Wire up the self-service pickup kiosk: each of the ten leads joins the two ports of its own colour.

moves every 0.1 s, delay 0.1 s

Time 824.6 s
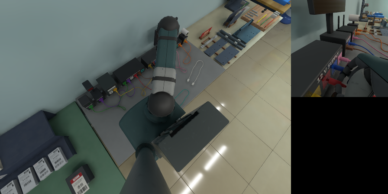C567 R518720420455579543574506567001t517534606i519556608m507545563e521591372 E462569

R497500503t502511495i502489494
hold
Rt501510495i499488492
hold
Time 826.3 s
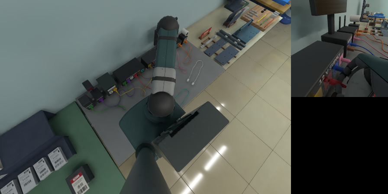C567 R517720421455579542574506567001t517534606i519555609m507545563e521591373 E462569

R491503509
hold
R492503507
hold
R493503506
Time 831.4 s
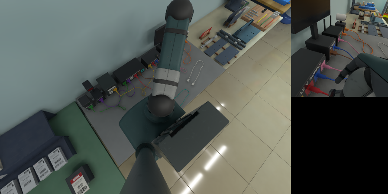C567 R527704410456583534580518558005t516532623i516559624m506543574e526569362 E462569

Rt500505499i500496499m500500499
Rt499491503i498512503m500500502
R500501501
R497504503500499500500
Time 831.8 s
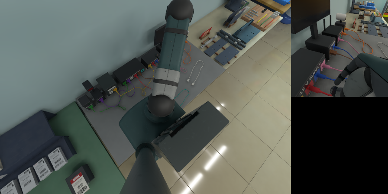C567 R527704410456583534580519558003t516534623i516559624m506544573e527569362 E462569

R495508505
R493512507500498500500
R492514508500498500500
R490516508500497500500
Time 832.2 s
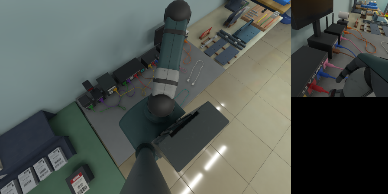C567 R525708413456583533578519559010t515529624i515564625m507544574e526572364 E462569

R490516508
R491514507500498500500
R493511505500498500500
R495509504
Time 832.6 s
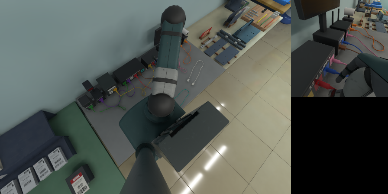C567 R521714416454583531576519562010t515529624i515564625m507544574e524578367 E462569

R496507503
R498504502
hold
R500500500
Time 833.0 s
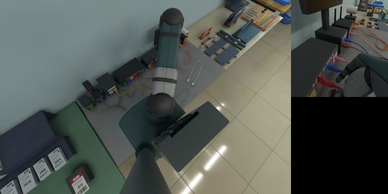C567 R520716417454583531576519562010t515529624i515564625m507544574e523581369 E462569

Rt500505500i500497501
hold
Rt500505500i501496500
Rt500504500i501494500
Rt500504500i501494500
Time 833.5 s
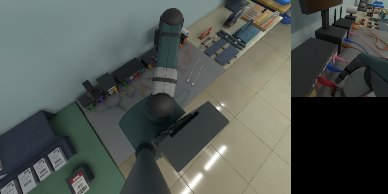C567 R520716417454583531576519562004t515534624i515561626m507544574e523581369 E462569

Rt500504500i500494500
Rt500504500i501494500
Rt500503499i501495499
Rt501512496i502486495m500500498
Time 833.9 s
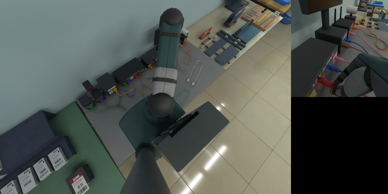C567 R520716417454583531576519562000t515537625i516555627m506544574e523581369 E462569

Rt502520492i504479491m500500497
Rt502523491i504477490m500500497
Ri504478490m500500497
Rm500500497
